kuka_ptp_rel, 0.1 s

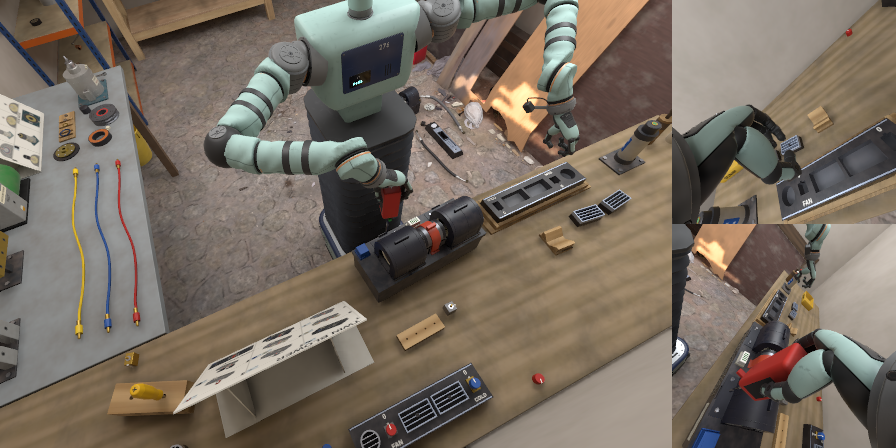R joints 72 66 -60 109 124 -69 -5, 439 -133 305, 0 -1 -100, 21 98 -1, 36, tips 16 14 105, 16 62 105, 3 62 105. L joints 68 93 -79 116 72 -58 82, 468 381 240, 0 0 -100, -99 -17 0, 9, tips 14 -24 91, 15 -55 91, 5 -37 62. Torso joints 335. Base. Camera 876 -418 992, -52 16 -84, 41 91 -8

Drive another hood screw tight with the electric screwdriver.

R: PTP_REL {A1 1.38, A2 -0.89, A3 -1.07, A4 1.07, A5 -3.12, A6 0.93, A7 5.25}
R: GRIP(20.8)
R: SET_thumb({thumb_x -1.4, thumb_y 0.1, thumb_z 0.0})
L: PTP_REL {A1 0.02, A2 -0.02, A3 0.00, A4 0.02, A5 0.00, A6 -0.05, A7 0.04}
L: GRIP(9.2)
